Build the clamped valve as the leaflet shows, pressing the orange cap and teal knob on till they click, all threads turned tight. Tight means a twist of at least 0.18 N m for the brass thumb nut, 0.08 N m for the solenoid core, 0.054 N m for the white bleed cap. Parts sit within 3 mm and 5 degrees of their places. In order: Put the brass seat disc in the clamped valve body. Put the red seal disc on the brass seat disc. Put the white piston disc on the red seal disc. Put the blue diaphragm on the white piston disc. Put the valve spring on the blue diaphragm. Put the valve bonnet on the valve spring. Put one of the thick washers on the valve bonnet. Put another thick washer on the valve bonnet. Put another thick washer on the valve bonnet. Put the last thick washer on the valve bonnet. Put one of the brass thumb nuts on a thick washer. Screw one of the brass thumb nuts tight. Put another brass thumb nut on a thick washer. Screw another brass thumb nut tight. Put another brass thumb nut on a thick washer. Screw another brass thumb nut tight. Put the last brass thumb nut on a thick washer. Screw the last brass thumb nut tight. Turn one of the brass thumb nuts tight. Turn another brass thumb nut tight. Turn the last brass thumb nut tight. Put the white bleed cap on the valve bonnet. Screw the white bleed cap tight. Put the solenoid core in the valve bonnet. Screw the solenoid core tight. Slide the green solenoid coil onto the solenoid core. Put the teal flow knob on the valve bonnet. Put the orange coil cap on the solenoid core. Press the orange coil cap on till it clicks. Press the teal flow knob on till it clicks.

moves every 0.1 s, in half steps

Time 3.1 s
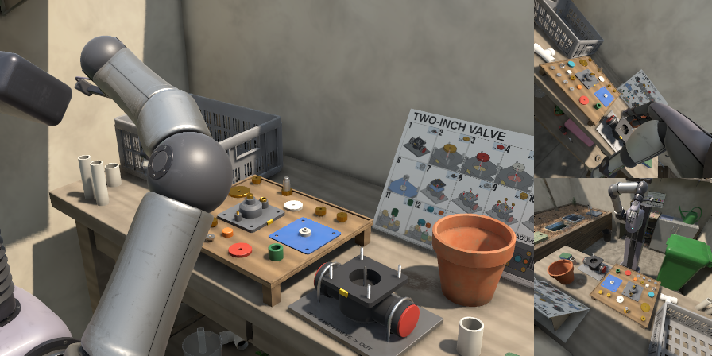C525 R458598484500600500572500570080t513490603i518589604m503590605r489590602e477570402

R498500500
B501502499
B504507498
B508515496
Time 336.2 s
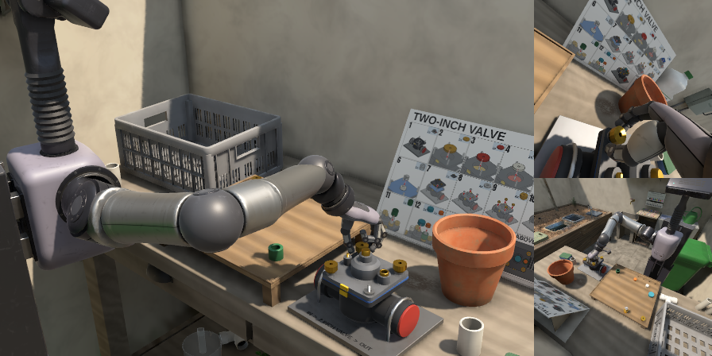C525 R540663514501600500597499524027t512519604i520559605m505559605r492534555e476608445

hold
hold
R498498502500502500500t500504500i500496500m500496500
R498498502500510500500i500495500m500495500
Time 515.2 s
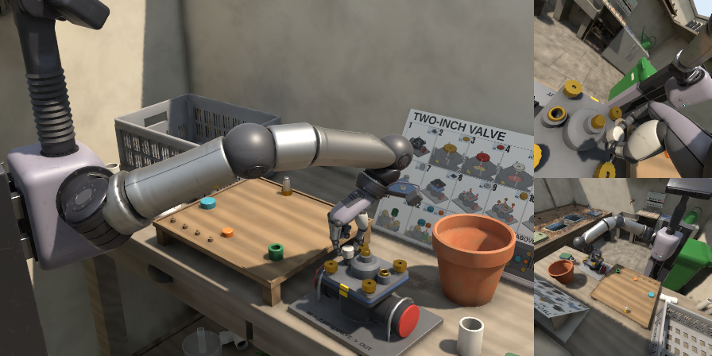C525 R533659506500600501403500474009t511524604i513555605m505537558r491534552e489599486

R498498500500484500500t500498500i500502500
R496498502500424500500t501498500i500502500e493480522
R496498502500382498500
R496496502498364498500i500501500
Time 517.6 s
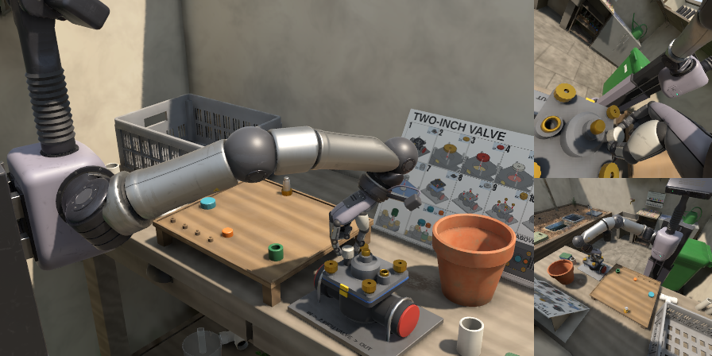C525 R533659506500600501402500482010t511523604i513556605m506537560r491534553e489600485

R496498502500424500500t501497500i501503500
R496498502500382498500t501498500i500502500
R496496502498364500500
R496496502498360500500m500500501r500500501
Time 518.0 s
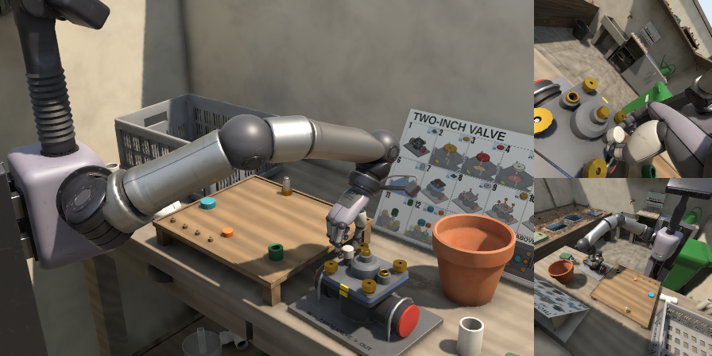C525 R532659506500600501427501431013t512521604i513558605m506537560r491534554e488596488

R498496502498366500500t501504500i500496500m500500502r500500502
R498496502500402500500t500505500i500495500
R498496502500450500500i500494500
R498498500500518500500t500502500i500496499
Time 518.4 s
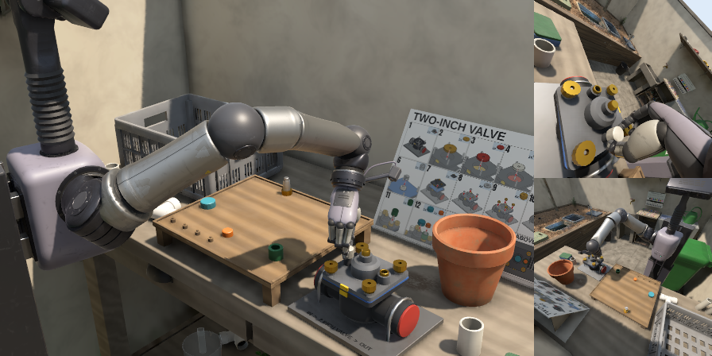C525 R532659506500600500468500405010t513524605i513556606m506537562r491534555e484590486

R498500500500574500500t500507498i501491497m500500499r500500498
R498500502500612500500t501513496i502487495m500500497
R498498502500632500500i502487496r500500497
R498498502500638500500t502514496i502486496m500500497
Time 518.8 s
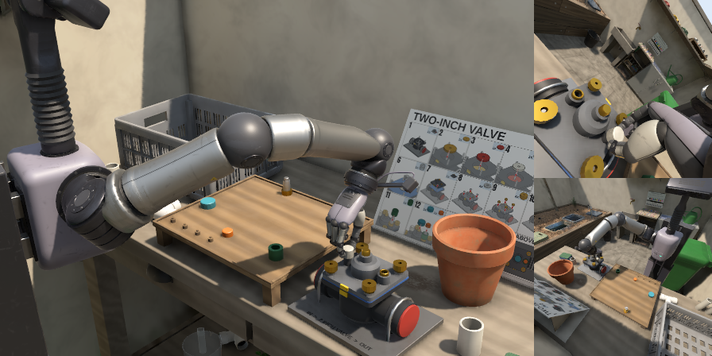C525 R532659506500600501423501437008t512525604i513555605m506537559r491534553e487595488

R498498500500634502500t502510497i502489497
R498498500500602502500t500503499i500496499m500500501r500500501
R498498500500556502500t500499500i500501500
R498498500500484500500t500498500i500502500e499496512
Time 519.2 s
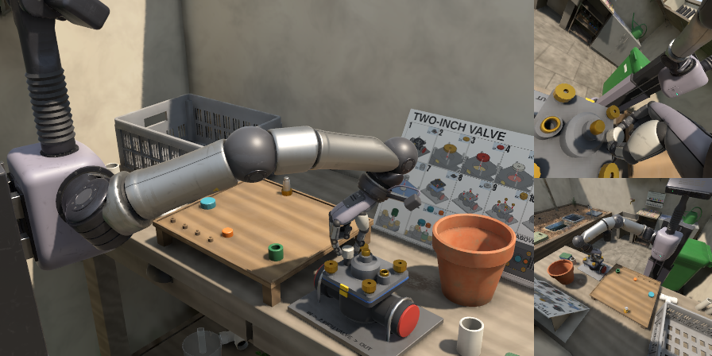C525 R533659506500600501402500482010t512523604i513556605m506537559r491534553e489600485

R498498502500424500500t500498500i500503500
R498498504498382498500
R496496504498364500500t500499500
R496496502498358500500m500500501r500500501
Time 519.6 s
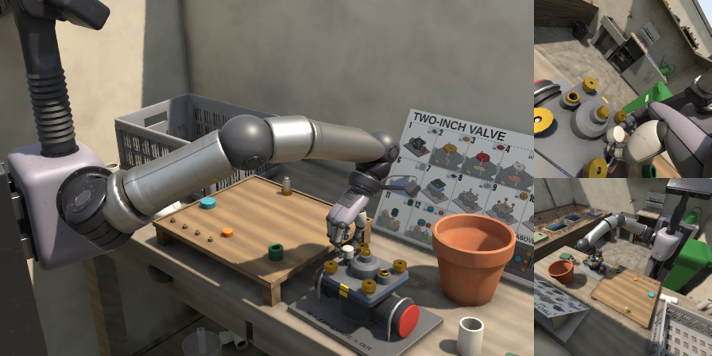C525 R533659506500600500427500431013t512521604i513558605m506537560r491534554e488596488

R496496500500364500500t501504500i500496500m500500503r500500502
R496496500500402500500t501505500i500495500
R498498502500452500500i500495500
R498498502500520500500i501497499
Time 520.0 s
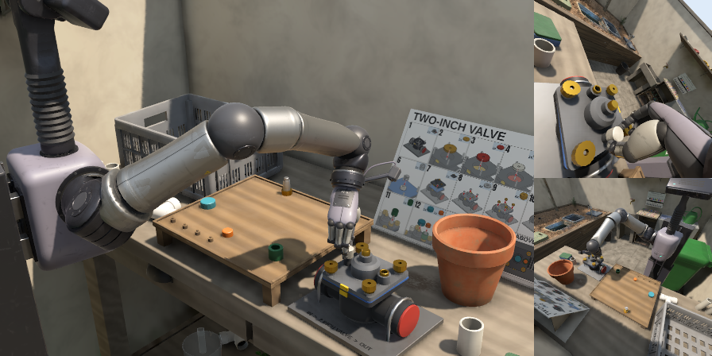C525 R532659506500600500468500405010t513523605i512556606m506537562r491534555e484590486

R500500502500574500500t500508497i501492497m500500498r500500498
R500500502500612500500t501513496i503487496m500500497
R500498500500630500500i502487496r500500497
R498498500500638502500t502513496i502486496m500500497
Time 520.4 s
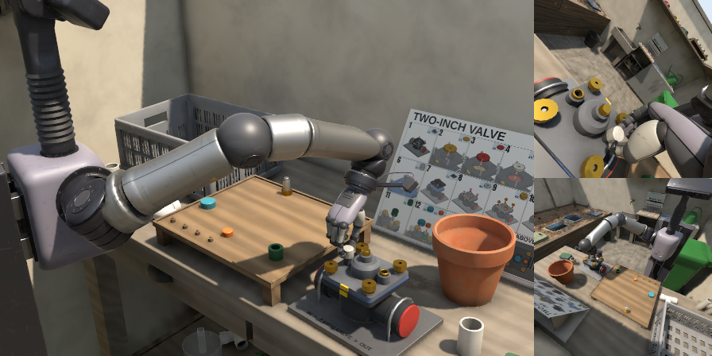C525 R532659506501600501423501436008t511525604i513555605m506537560r491534553e487595488

R498498500500634502500t502509498i501489497
R498498500500602502500t501503499i501497499m500500501r500500501
R498498500500556502500t500499500i500501500
R498498500500486500500t500498500i500503500e499494512
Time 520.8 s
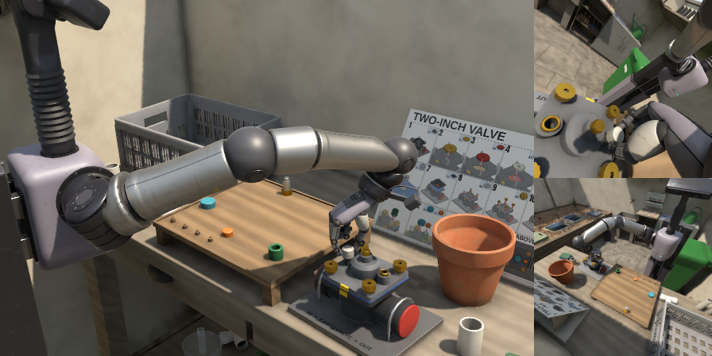C525 R533659506500600501402500482010t511523604i513556605m506537560r491534553e489600485

R498498500500424500500
R496498502500382498500
R496496502498364500500
R496496502498358500500i500499500
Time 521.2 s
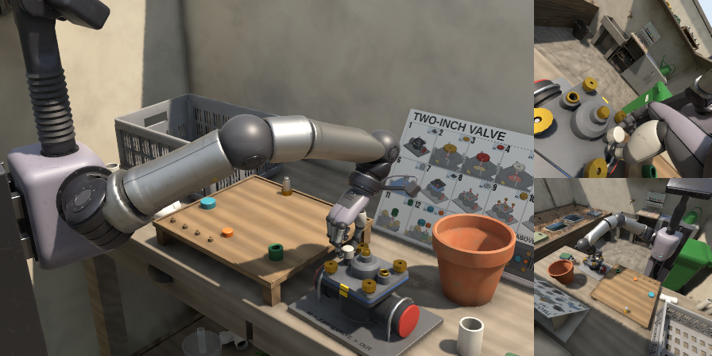C525 R533660506500600501427501431012t511522604i513558605m506537560r491534553e488596488

R496496502498366500500t501504500i499497500m499500502r500500502
R496496502500402500500i499496500
R496496502500452500500t501499500i499496500
R498498502500518500500t501502499i501497499
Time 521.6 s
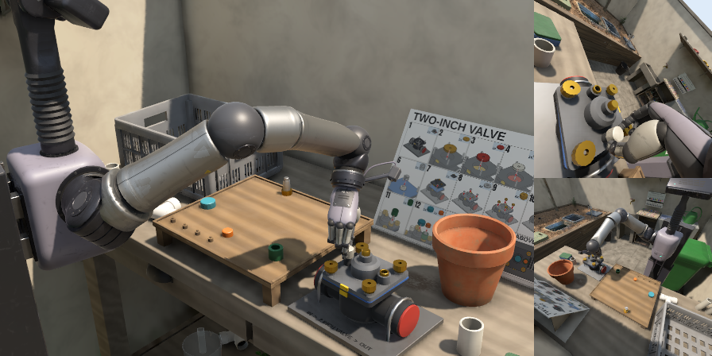C525 R532659506500600500468500405011t512523604i512556606m505537562r491534555e484589486

R500500500500574500500t501508498i502492498m500500499r500500499
R500500502500612500500t501514496i502488496m500500497r500500497
R500498502500632500500t501514496i501488496
R500498500500638500500i501487496m500500497
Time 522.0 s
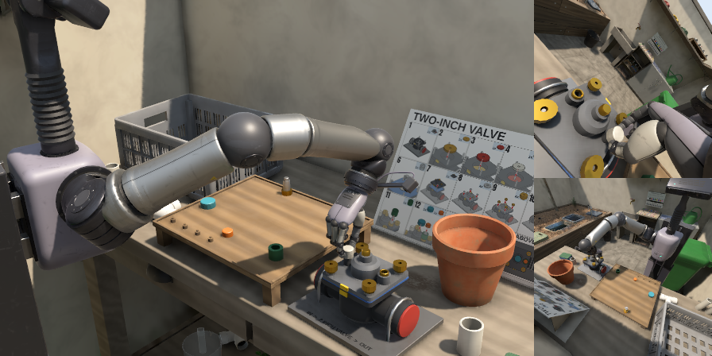C525 R532659506500600501423501437008t511525604i513555605m505537559r491534553e487595488

R500498500500634502500t502509498i501490498r500500499
R498498500500602502500t501503499i501497499m500500501r500500501
R498498500500556502500t501499500i501501500
R498498500500484500500t500498500i500502500
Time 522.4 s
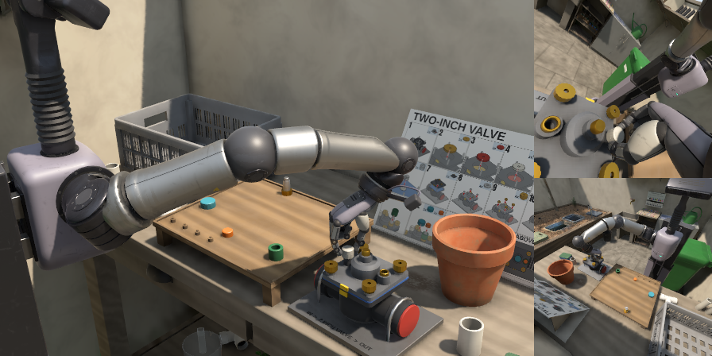C525 R533659506500600500402500482010t511524604i513556605m505537560r491534553e489600485

R496498502500424500500e493480524
R496498502500382498500i500501500
R496496502498364500500
R496496502498358500500
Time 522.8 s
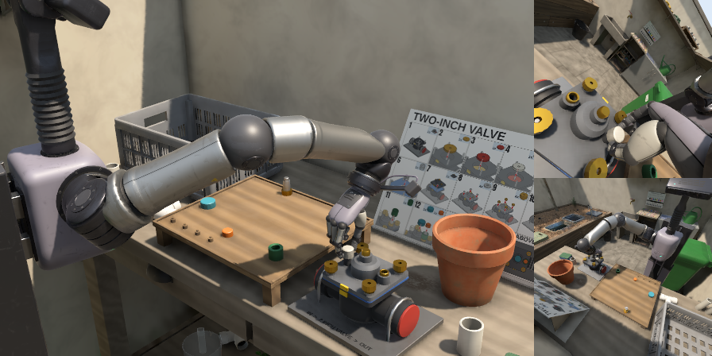C525 R533660506500600501427501431012t511523604i513557605m505537560r491534553e488596488

R496496502498364500500
R496496502500400500500
R496498502500442500500
R498498502t501499500m500500501
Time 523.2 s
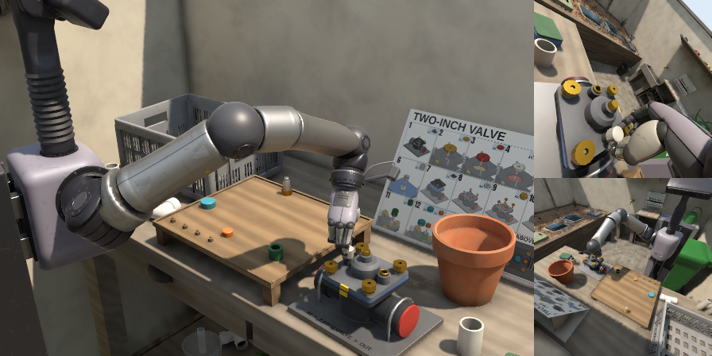C525 R532659506500600500471500404012t511523604i513558605m505537560r491534553e484589486

R500500502500492500500r500500501
R500498502t501498500m500500501
Ri499501500m500500501r500500502
Rt501503501i499497500m500500502
R496498500500502500500i500496500
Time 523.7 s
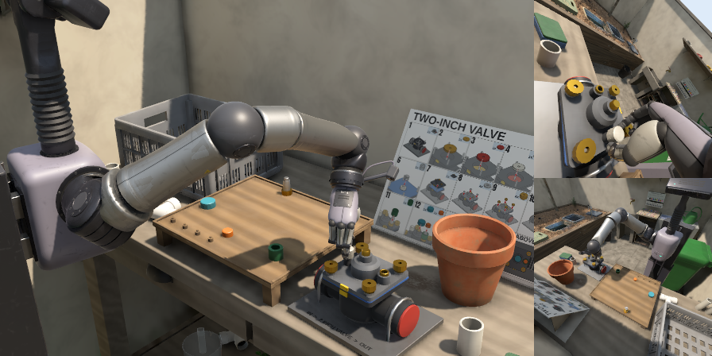C525 R532659506500600500473500404013t512521604i513558605m505537562r491534555e484589485

R498498500500510500500i500495500m500500501
R498498500500544500500i500498499
R498500502500582500500t501506498i501493498m500500499r500500499
R498500502500614500500t502512496i502488496m500500497r500500497
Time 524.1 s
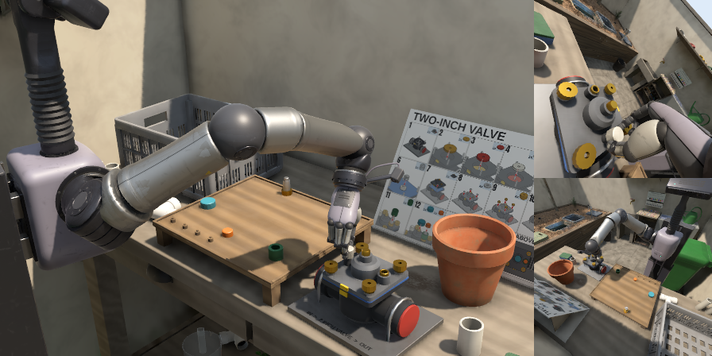C525 R532659506500600501456501410010t512524605i513555605m505537562r491534555e485591487

R500500502500632500500t502514495i502487496
R500498500500638500500i502487496m500500497
R498498500500634502500t501510497i501490497r500500499
R498498500500602502500t500503499i500497499m500500501r500500501
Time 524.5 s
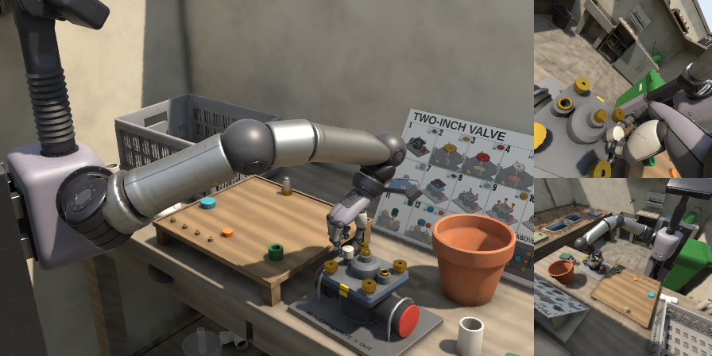C525 R533659506501600501408501460008t512525604i513555605m505537559r491534553e489598487

R498498500500556502500t500499500i500501500
R498498500498484500500t500498500i500502500e499496512
R496498502500424500500i500502500
R496498502500382498500t501499500
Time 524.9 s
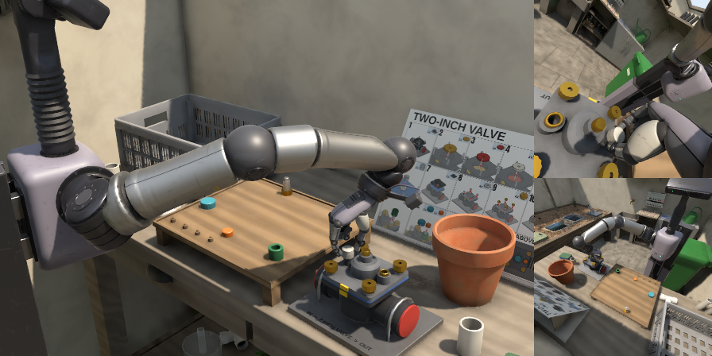C525 R533660506500600500405500470012t512523604i513557605m505537560r491534554e489599487

R496496502500364500500
R496496502498358500500i500499500
R496496502498364500500t501503501i500498501m500500502r500500502
R498496502498402500500t500504501i500497501
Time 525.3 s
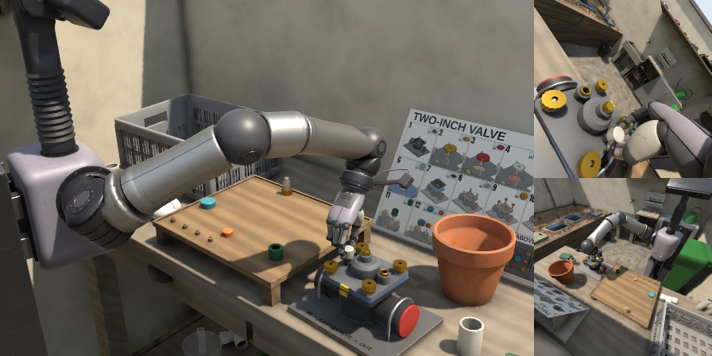C525 R532659506500600500449500414012t512523604i513557605m505537561r491534554e486592487

R498496502500452500500i500496500
R498498500500520500500t500503499i500496499
R498500500500574500500t500507497i501492497m500500498r500500498
R500500500500612500500t501512496i502488496m500500497
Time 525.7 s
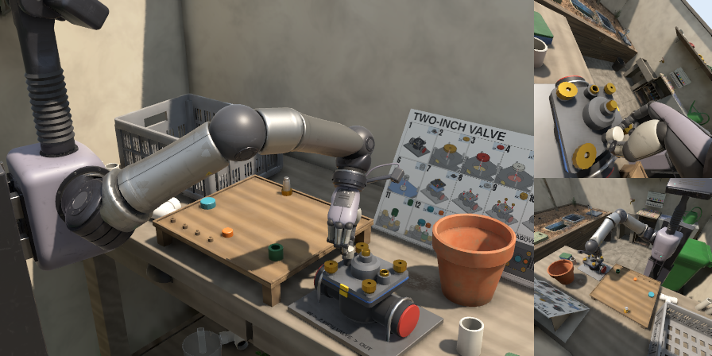C525 R532659506500600500456500410009t512524605i513555605m505537562r491534555e485591486

R500498502500630500500t502513496r500500497
R500498500500638500500t503514496i502488496m500500497e522544501
R498498500500634502500t502511497i501490497
R498498500500602502500t500503499i500497499m500500501r500500501
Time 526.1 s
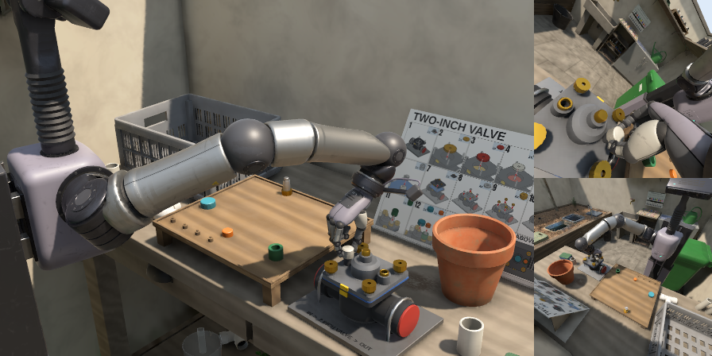C525 R533659506500600500408501460008t512525604i513555605m505537558r491534552e489598487

R498498500500556502500t500499500i500501500
R498498500500486500500t500497500i500502500
R496498502500424498500i500502500
R496498504500382498500
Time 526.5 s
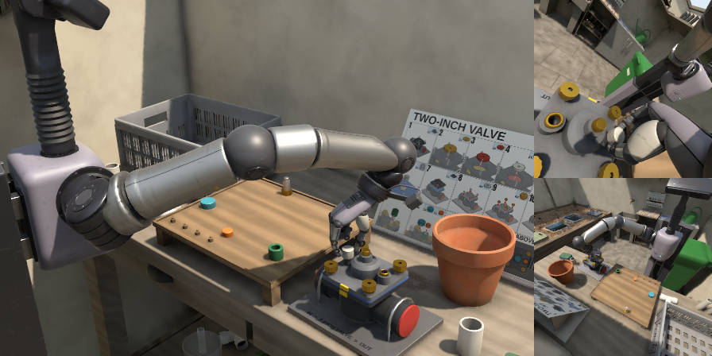C525 R533660506500600500405500470012t511522604i513557605m505537560r491534554e489599487

R496496504500364500500
R496496502498358500500t501499500m500500501r500500501e474448500
R496496500498364500500t501504500i499497500m500500502r500500502
R496496500498402500500t501505500i500496500m500500502
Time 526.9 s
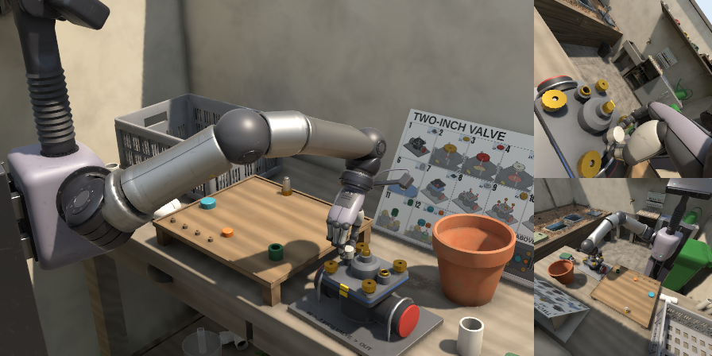C525 R533660506500600500449500414012t512522604i513557605m505537561r491534554e486592487

R496496502500452500500
R498498502500520500500t500501500i500499500
R500500500500574500500t500506498i501493498m500500499r500500499
R500500500500612500500t501512496i502488496m500500497r500500497
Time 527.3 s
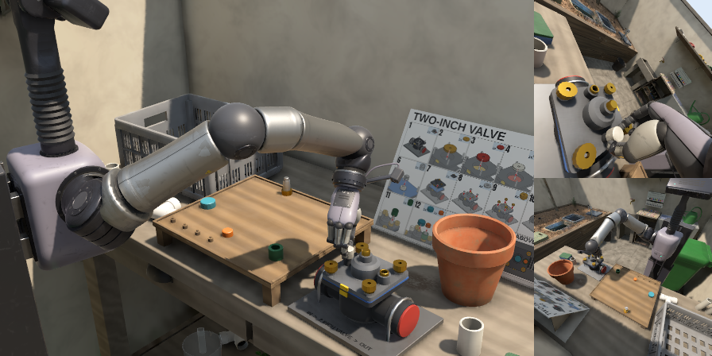C525 R532659506500600500456500410010t512523604i513556605m505537562r491534555e485591487

R500498502500630500500t502514496i502487496
R500498500500638500500m500500497
R500498500500634502500t502510498i501491498r500500499
R498498500500602502500t501503499i501497499m500500501r500500501
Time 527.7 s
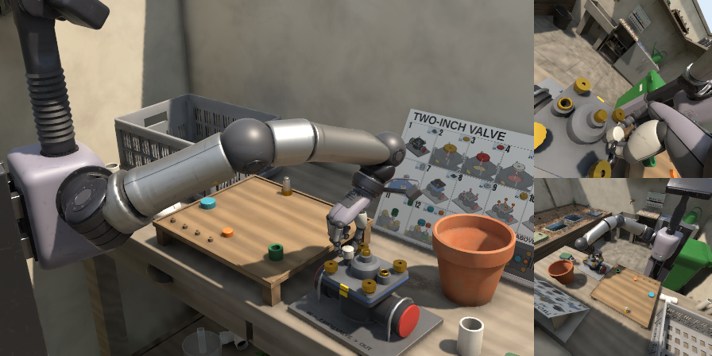C525 R533659506501600500409501460008t511525604i513555605m506537558r491534552e489598487

R498498500500556502500t500499500i500501500
R496498500500486500500t500498500i500502500
R496498502500426500500e493480522
R496498502500384500500
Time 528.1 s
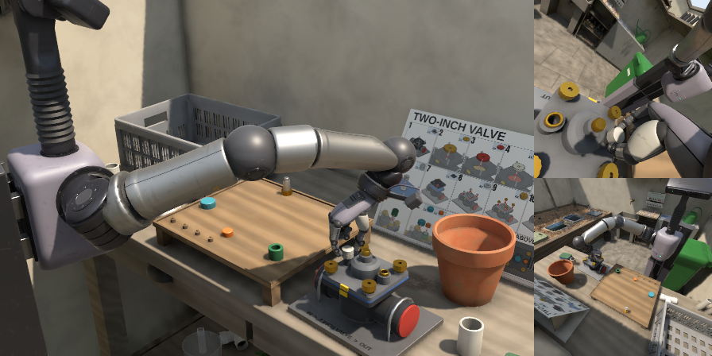C525 R533660506500600500405500469011t511523604i513557605m506537560r491534554e489599487

R496498502500364500500
R496496502500358500500i500499500
R496496502500364500500t502504500i500497500m500500503r500500502
R498496502500402500500i500496500
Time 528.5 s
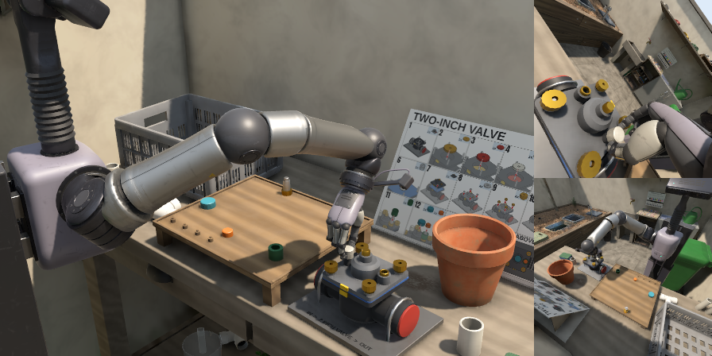C525 R532660506500600501449500414011t511523604i513557605m506537560r491534554e486592487

R498496502498452500500t501500500i499498500
R498498500500520500500t500504499i500496499m499500500
R500498500500574500500t500509497i502490497m500500497r500500498
R500500500500612500500t500514496i502486496
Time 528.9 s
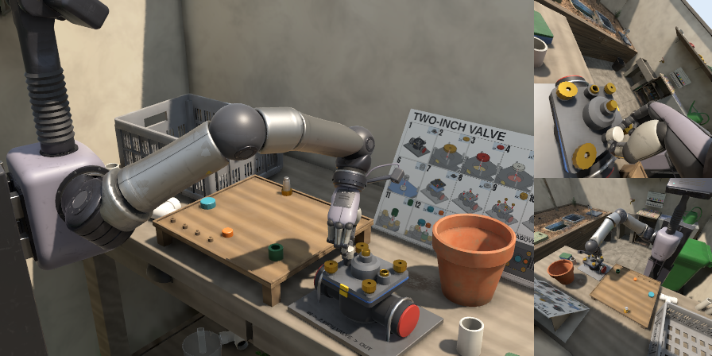C525 R532659506500600501456500410009t512524604i513555605m505537562r491534555e485591487

R500498502500630500500t501513496i502488496m500500497r500500497
R498498500500638500500t503513496i502487496m500500497
R498498500500634502500t502510497i501490497m500500498
R498498500500602502500t501503499i500497499m500500501r500500501
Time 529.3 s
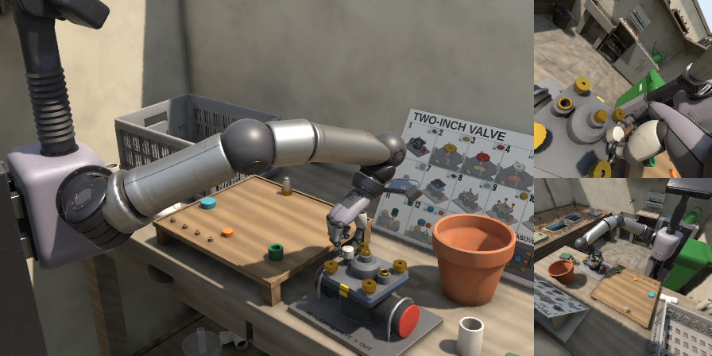C525 R533659506501600501408501460008t511525604i513555605m505537558r491534552e489598487

R498498500500556502500t500499500i500501500
R498498502498484500500t500498500i500502500e497496512
R496498502500424498500i500502500
R496498502500382498500
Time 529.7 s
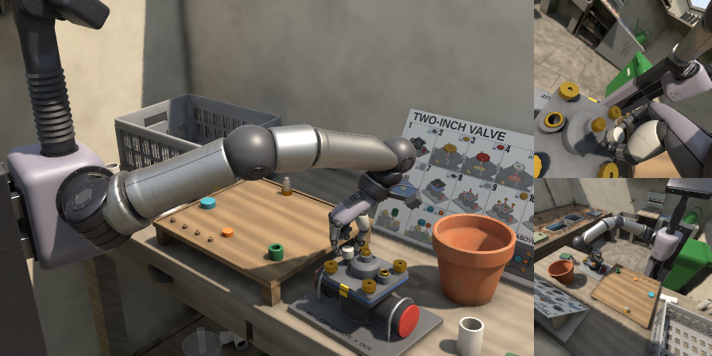C525 R533660506500600500405500469011t510523604i513557605m505537560r491534553e489599487

R496496502500364500500
R496496502498360500500
R496496502498364500500e471448488
R498496502498400500500t500499500
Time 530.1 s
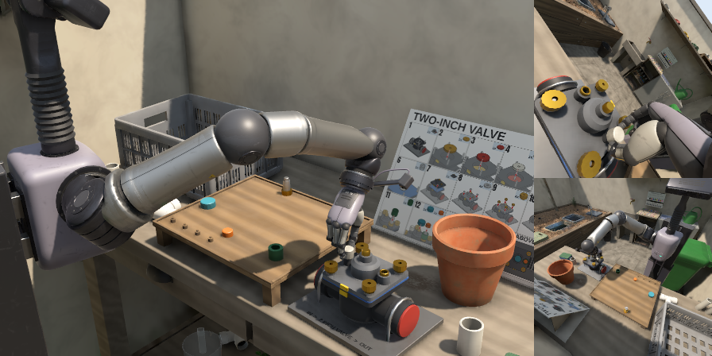C525 R532660506500600501441501419012t510522604i513558605m505537560r491534553e486592487

R498498502500440500500t501499500m500500501r500500501
R498498502t501498500
R498500502500492500500i500501500m500500502r500500501
Rt501499500r500500501
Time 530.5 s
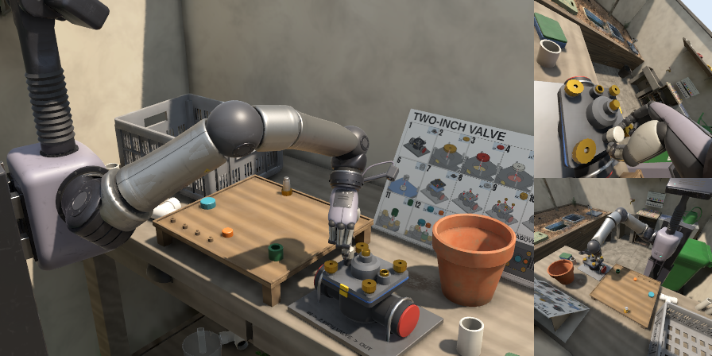C525 R532659506500600501473500404013t511521604i513558605m505537561r491534554e484589486

hold
Rt501503501i500497501m500500501
R498498500500502500500
R498498500500512500500t501504501i500495500
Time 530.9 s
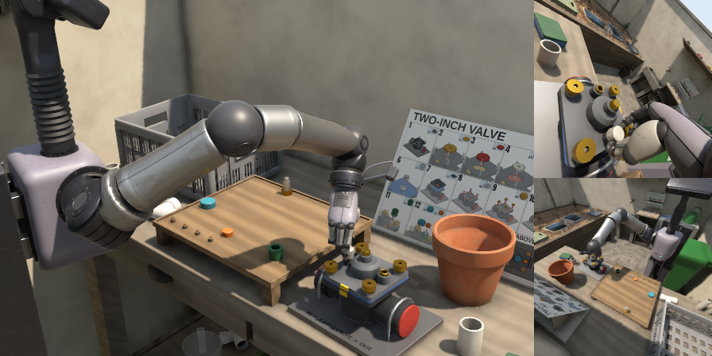C525 R532659506500600500473500404013t512522604i513558606m505537562r491534555e484589486

R498498500500544500500t501501500
R498498500500582500500t501505499i501493498m500500499
R500498502500614500500t501510496i501488496m500500497r500500497
R500498502500632500500t502514495i502486495
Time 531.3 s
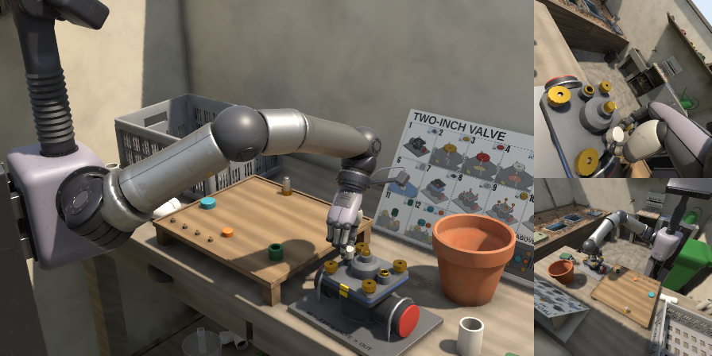C525 R532659506500600501443500418009t512524604i513555605m505537561r491534554e486592488

R500498502500638500500m500500497
R500498500500634502500t501510497i502489497
R498496500500602502500t500503499i500496499m500500501r500500501
R498496500500556502500t500499500i500501500
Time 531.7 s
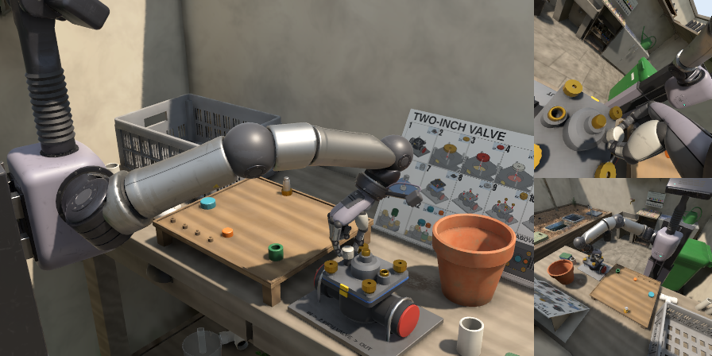C525 R533660506500600501403500474009t512524604i513555605m506537559r491534552e489599486

R498498500500484500500t500497500i500502500
R496498502500424498500i500502500
R496498504500382498500e484464525
R496496502498364498500
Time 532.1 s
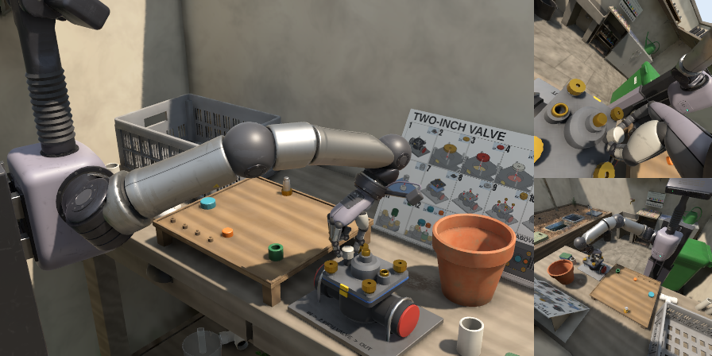C525 R533660506500600501411501454013t512522604i513557605m506537560r491534553e489597487

R496496502498358500500i500501500m500500501r500500501
R496496500498364500500t501503501i500496500m500500502r500500502
R498496500498402500500i500495500
R498498502500452500500t501503501i500495500
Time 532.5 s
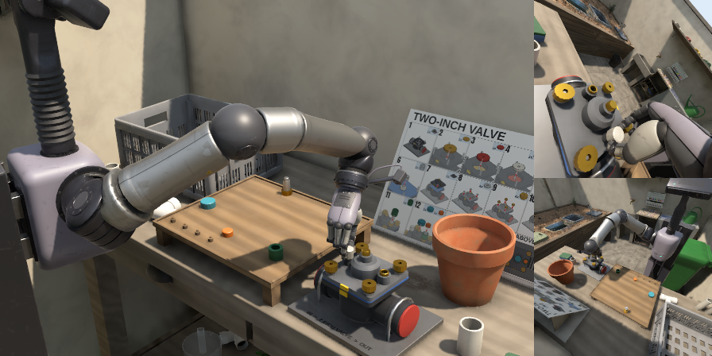C525 R532659506500600500456501410011t512523604i513556605m506537561r491534554e484590487

R498498502500518500500t500502499i500497499
R500500502500574500500t500507498i501492498m500500499r500500499
R500500502500612502500t500512496i502487496m500500497r500500497
R500498502500632502500t501514496i502486496
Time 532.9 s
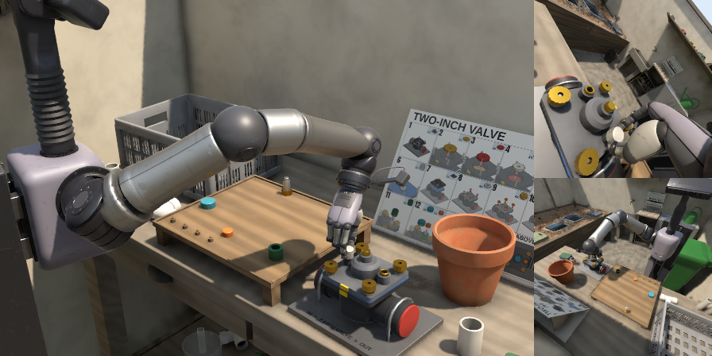C525 R532659506500600500443501418009t512524604i513555605m506537561r491534554e486592488

R498498502500638502500t502514496i502485495m500500497
R498498500500634500500t502510498i502489497r500500499
R498498500500600500500t501503499i501496499m500500501r500500501
R498498500500556500500t500499500i500501500
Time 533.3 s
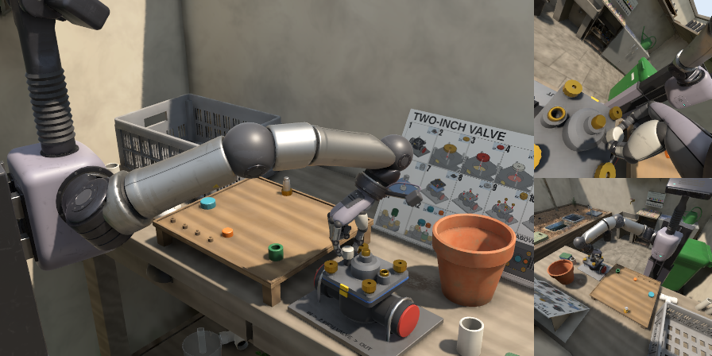C525 R533659506500600501405501468008t511524604i513554605m506537558r491534552e489599486

R498498500500484500500t500498500i500502500
R498498502500424500500t500498500i499503500e493482524
R498498502498382500500i500502500
R496498502498364500500
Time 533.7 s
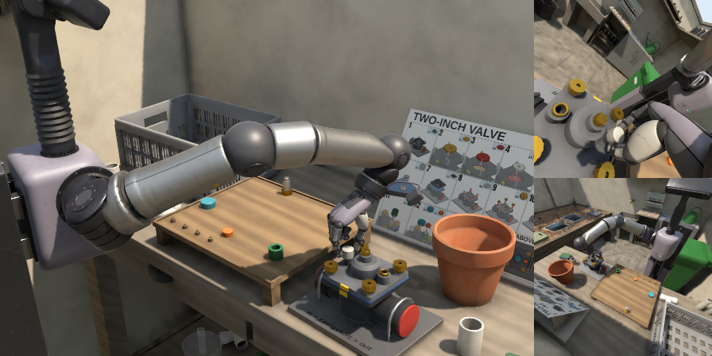C525 R533660506500600501411501454013t511522604i512558606m506537560r491534553e488597488

R496496502498360500500i500501500
R496496502500366500500t502504501i500495500m499500502r500500502
R496496502500402500500t502503500i500496499
R496498502500450500500t502508498i501491498m499500500r501500500
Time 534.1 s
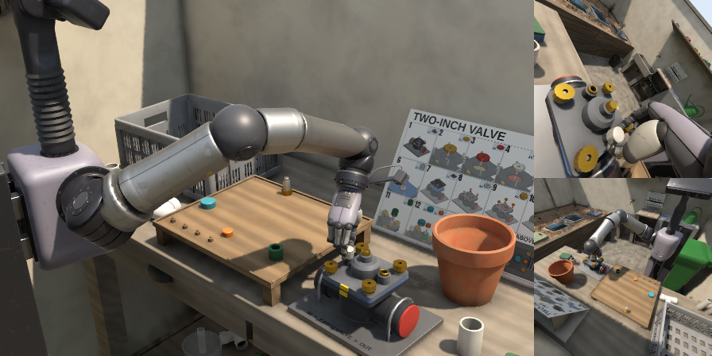C525 R532659506500600501462500408010t512523605i513556606m505537561r491534555e485590486

R498498502500518500500t501513496i502487496m500500497r500500498
R500498502500574500500t500513496i502486496
R500498500500612500500t500513496r500500498
R500498500500632500500m500500497r500500498
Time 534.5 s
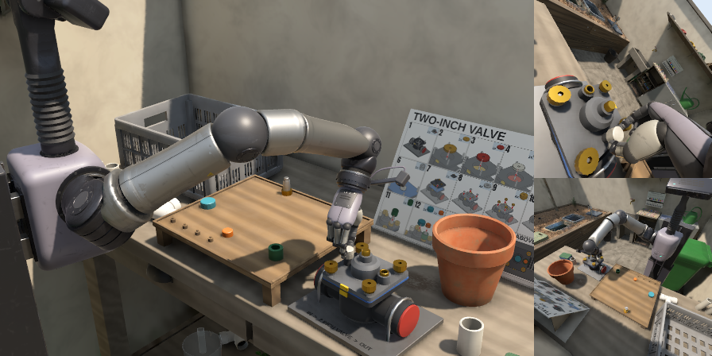C525 R532660506500600501443501418008t511525604i513555605m505537559r492534553e486593488

R500498500500638502500t502513497r500500498
R498498500500634502500t502510497i501490497
R498498500500602502500t501503499i501496499m500500501r500500501
R498498500498556502500t500499500i500501500m500500502
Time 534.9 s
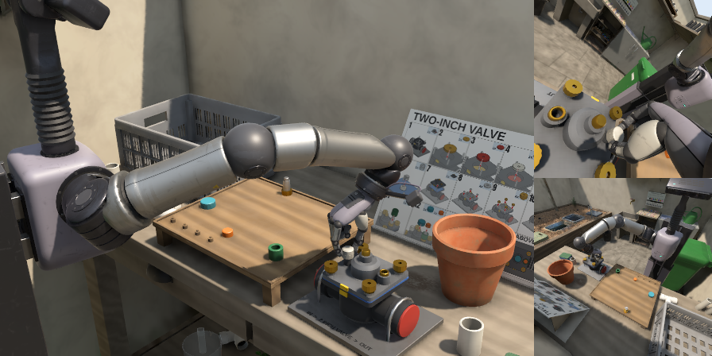C525 R533660506500600501403500474008t511524604i513555605m505537556r492534551e489599486

R498498500498484500500t500498500i500502500e499494512
R498498502500424500500t501498500i500502500
R496498504500382498500
R496498502500364500500i500501500
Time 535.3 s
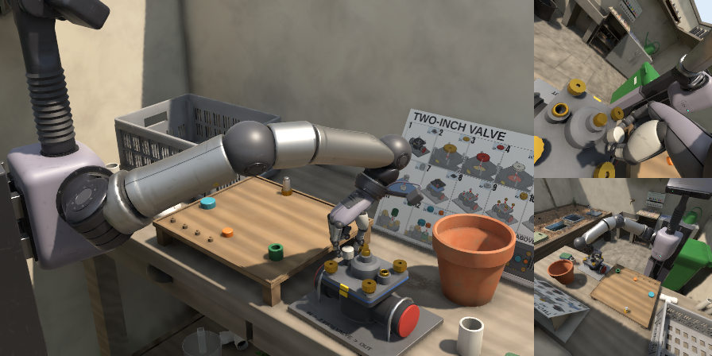C525 R533660506500600501411500454012t511522604i513557605m505537558r492534552e489597488

R496496502500358500500
R496496500498364500500t502504500i500496500m500500504r500500503
R496496502500402500500
R496496502500452500500i500495500
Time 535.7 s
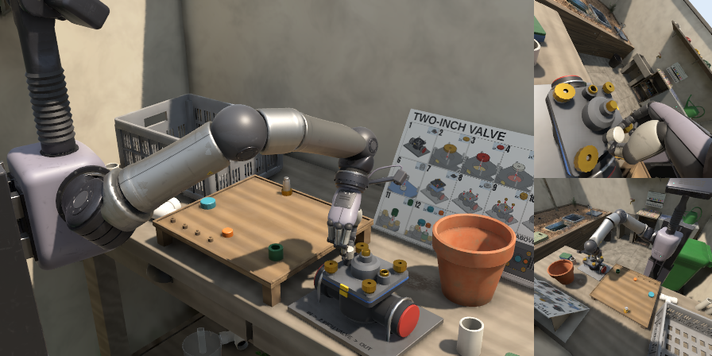C525 R532660506500600500462500407010t513523604i513556606m505537561r492534554e485590486

R498498502500520500500
R500498500500574500500t499507498i501491497m500500498r500500499
R500500502500612500500t500513496i502487495m500500497r500500497
R500498502500630500500
